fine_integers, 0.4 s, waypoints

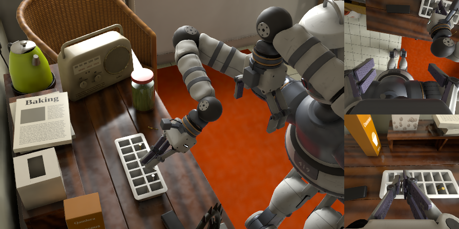R 471 -228 93, 73 -15 -66, -21 -98 0, 7. L 276 -55 329, 0 0 -100, 0 -100 0, 120. Camera 798 413 930, -39 -63 -67, -85 52 1
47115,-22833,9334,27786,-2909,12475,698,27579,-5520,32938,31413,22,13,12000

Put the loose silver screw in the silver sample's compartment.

47136,-22840,9117,27842,-2912,12450,646,27571,-5539,32930,31404,6,12,11998
